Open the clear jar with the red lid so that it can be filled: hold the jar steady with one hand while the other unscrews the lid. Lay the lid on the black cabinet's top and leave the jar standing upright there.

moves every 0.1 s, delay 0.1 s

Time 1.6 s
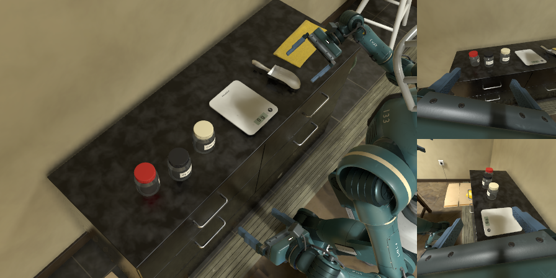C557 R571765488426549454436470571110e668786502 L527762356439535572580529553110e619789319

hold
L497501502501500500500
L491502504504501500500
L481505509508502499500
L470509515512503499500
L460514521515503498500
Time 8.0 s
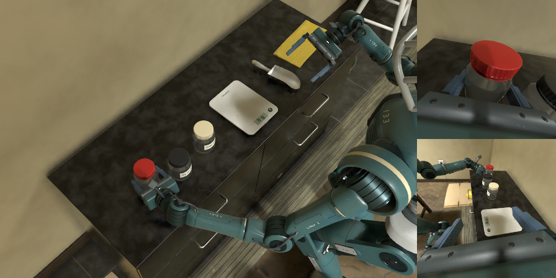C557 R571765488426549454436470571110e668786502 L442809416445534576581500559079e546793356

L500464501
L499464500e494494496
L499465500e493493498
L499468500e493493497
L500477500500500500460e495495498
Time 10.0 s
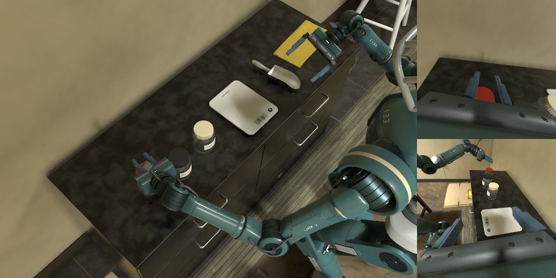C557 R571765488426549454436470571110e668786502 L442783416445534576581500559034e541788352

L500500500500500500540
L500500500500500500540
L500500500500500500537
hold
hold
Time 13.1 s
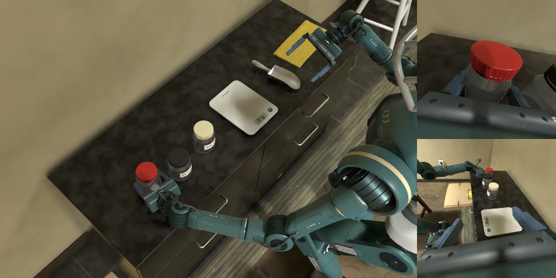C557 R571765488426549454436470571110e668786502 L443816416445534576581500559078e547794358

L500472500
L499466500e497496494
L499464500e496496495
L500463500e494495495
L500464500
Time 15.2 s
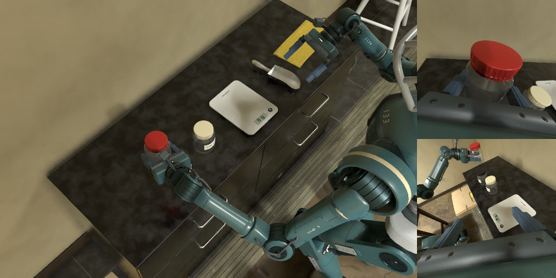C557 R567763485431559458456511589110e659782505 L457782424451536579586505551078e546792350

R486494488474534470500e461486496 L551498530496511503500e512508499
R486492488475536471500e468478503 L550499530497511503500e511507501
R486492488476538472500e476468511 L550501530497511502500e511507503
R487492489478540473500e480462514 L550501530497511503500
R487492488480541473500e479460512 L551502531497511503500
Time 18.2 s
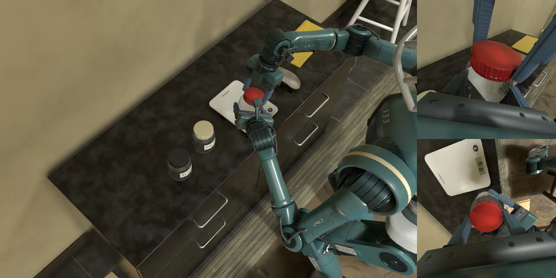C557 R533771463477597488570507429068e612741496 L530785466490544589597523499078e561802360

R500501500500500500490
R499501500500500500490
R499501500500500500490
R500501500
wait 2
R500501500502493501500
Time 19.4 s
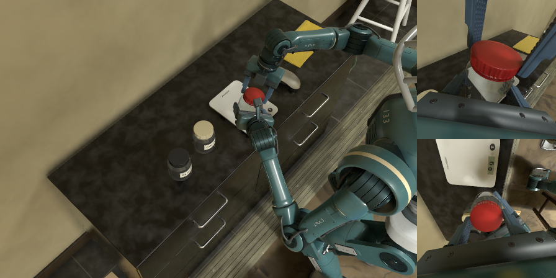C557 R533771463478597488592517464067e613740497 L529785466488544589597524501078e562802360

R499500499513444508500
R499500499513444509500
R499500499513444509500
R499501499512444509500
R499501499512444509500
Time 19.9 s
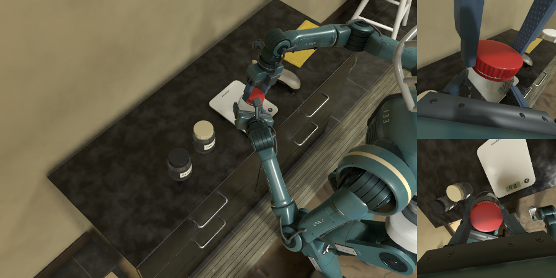C557 R533771463478597489574524562067e613737497 L529785466489544589597524500078e561802360

R499500499512444509500
R499500499512444509500
R499500499512444508500
R499500498512444508500
R499500498512444508500
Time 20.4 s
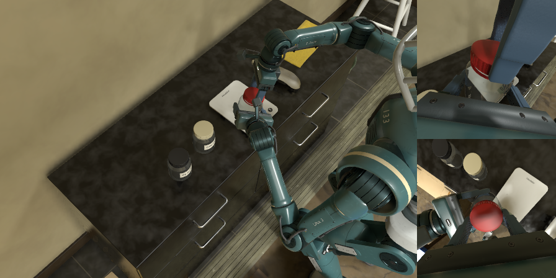C557 R533771463478597489483507598067e613734498 L529785466489545589597523500078e561802360

R500500498512444508500
R500500498511444508500
R500501498511444508500
R500500498512444508500
R500500498512444508500
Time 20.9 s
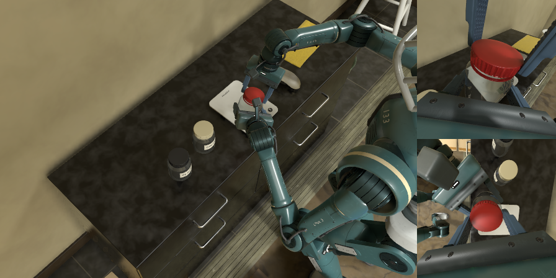C557 R533771463477597489409482537067e614733499 L529785466490545589597523500078e561802360

R500501498512443507500
R500500498512443507500
R501500498513444507500
R501499498512446507500
R501498499511449507500
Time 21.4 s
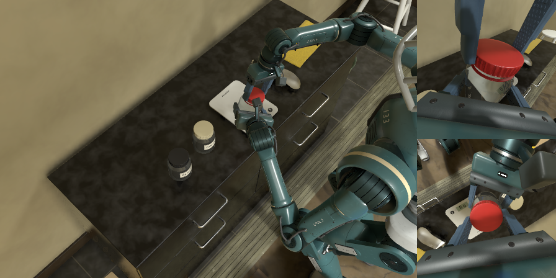C557 R533771463477597489425475439067e614731499 L530785466490544589597523500078e561802360

R501497499509461505500
R501498499506475503500
R500499499503488502500
hold
hold
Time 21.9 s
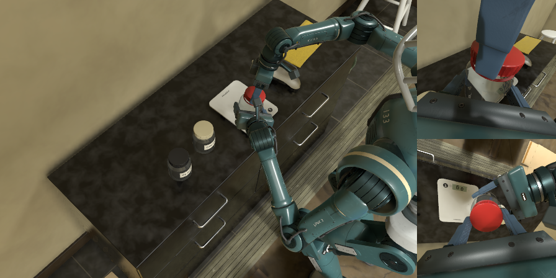C557 R533770463477597488476483404067e614731499 L530785466490544589597523499078e561802360

R501496500
R503493501
R508491507500501499500
R514492513500501498500 L499500500
R522497523500503498500 L495499497500499500500
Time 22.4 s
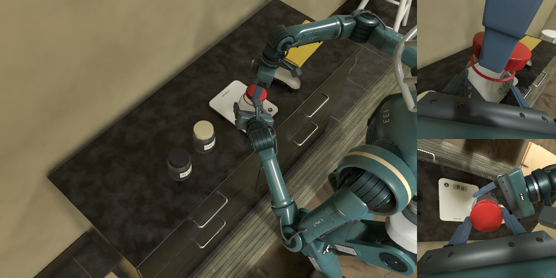C557 R535767464477597488476483404067e616729501 L530785466490544589597523499078e561802360

R530503532500504497500 L488499493500497499500
R536510538500505496500 L478498487501495498500
R537516539500506496500 L467497481501493498500
R537522539501506495500 L457496475501491498500
R536525539501506495500 L452495472502490497500
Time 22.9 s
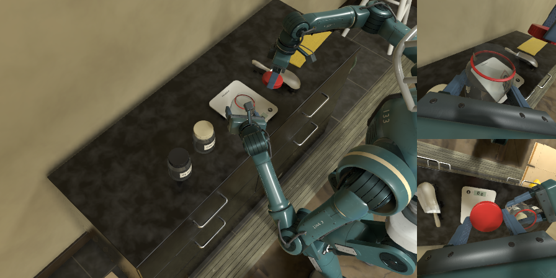C557 R550770481481598490468484407067e631732513 L520784461485544589598521506078e559801357

R536527539501506496500 L449496470503489497500
R536527539501507496500 L449497470503489497500e493494491
R536528538501506496500 L450498470502489497500e493495494
R535528537501506496500 L449498470502489497500e492494495
R535528538501506496500 L449499470503489498500
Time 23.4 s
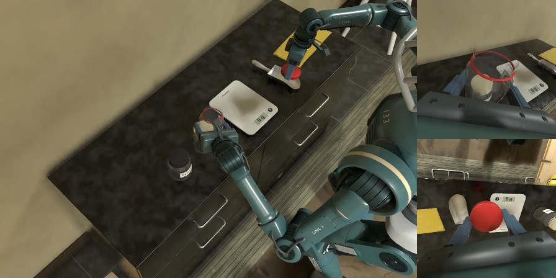C557 R570784501487599493456488411067e651738522 L494782446471541586596514525078e555797351

R535527538502506496500 L449500470503489498500
R536528538502506496500 L450501470504489497500
R535528538502506496500 L450501470504490497500
R536528539501507496500 L450501470504490498500e487492503
R535527538501507497500 L451503470504489498500e487492506
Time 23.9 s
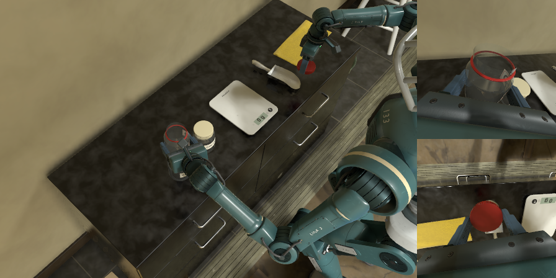C557 R589799522494600497446494416067e668743524 L467782430457538582590507544078e549793349

R534528536502506497500 L455506473504490498500e488492506
R531528534502505497500 L461510476503492498500e489492505
R524529527502504498500 L472517482502494499500
R517528519501503498500 L483524489501496499500
R509524510501502499500 L492530495
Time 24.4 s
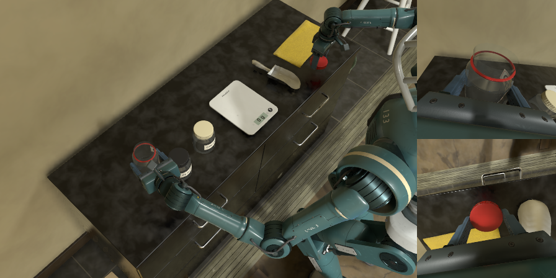C557 R606815540499600499437499422067e679746523 L444787417446534577582501557078e543789352

R503519504 L498533499500499500500
R500513500 L501535500
R500507500 L501535500
L500533500
L501531500e504504511
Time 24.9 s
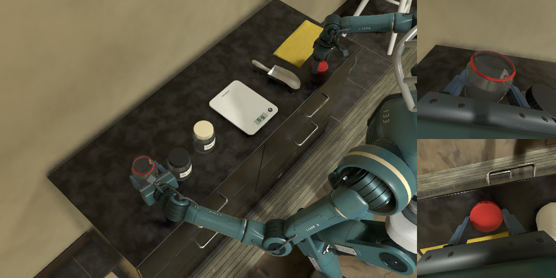C557 R608824543500600500436500423067e679749523 L442804416445534576581500559078e545792354

L500525500
L501519501
L500512500
L500506500
hold
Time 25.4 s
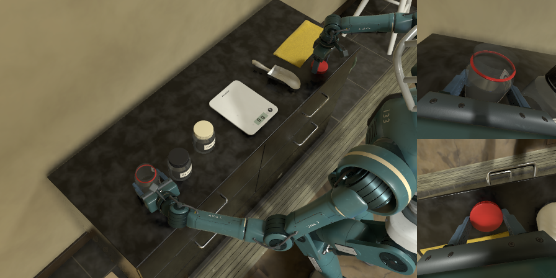C557 R608824543500600500436500423067e679749523 L442816416445534576581500559078e546793358

hold
R500500500500500500529 L500501500500500500520
L501501499
hold
hold
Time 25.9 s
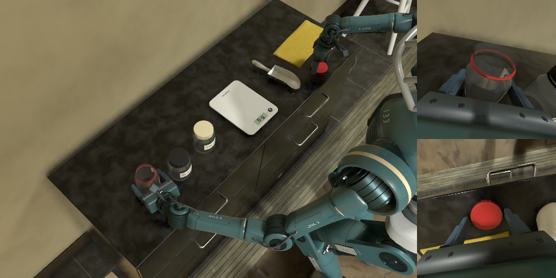C557 R608824543500600500436500423081e679749523 L442817415445534576581500559092e546793358

hold
hold
R500498500 L502498498
R500495500 L505496493
R500489499 L510492485
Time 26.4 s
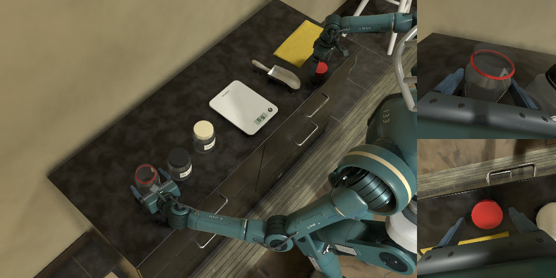C557 R608823543500600500436500423096e679749523 L443816415444534576581500559098e547793357

R500481499502500501500 L516487477
R501473497505500504500 L520482472
R504467495509500506500 L523478469e522506470
R505465493514500509500 L523476469e521504472
R506465492518500512500 L521476470e519501474
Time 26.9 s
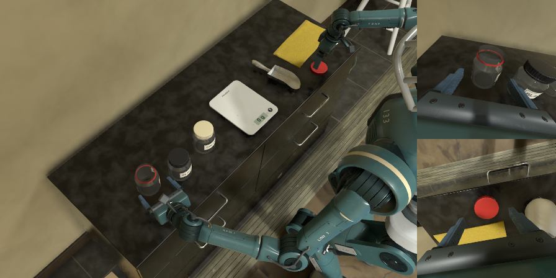C557 R609810541493599510436503423096e685744523 L453808401444534576581500559098e555796344

R507467491519500513500 L517479476
R507471491518500512500 L512486485
R504478492514500509500 L506493492
R503486494509500506500 L502497497
R501493497504500503500
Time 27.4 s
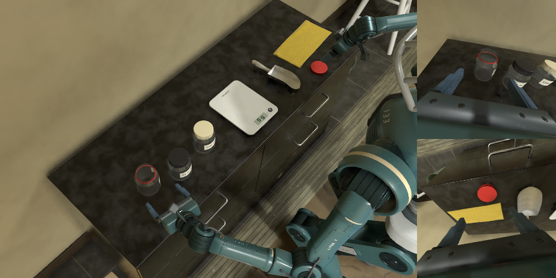C557 R612795537473588539434513426096e702739519 L460800392445534576581500559098e562796335

hold
R500500500500500500500
hold
hold
hold
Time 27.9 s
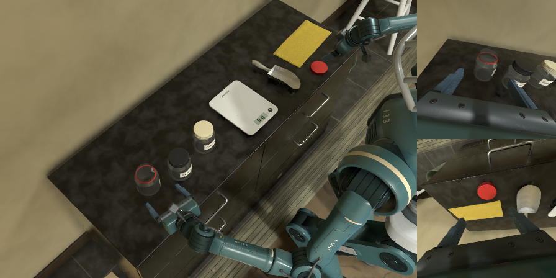C557 R612794536472587541434514426096e703739518 L460800392445534576581500559098e562796334

hold
hold
hold
hold
hold
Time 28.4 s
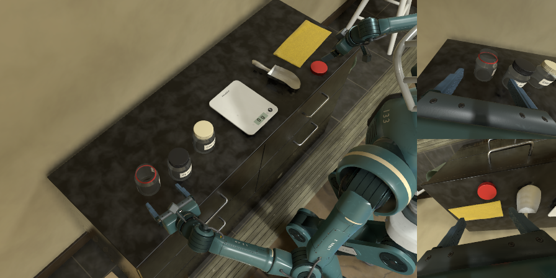C557 R612794536472587541434514426096e703739518 L460800392445534576581500559098e562796334

done
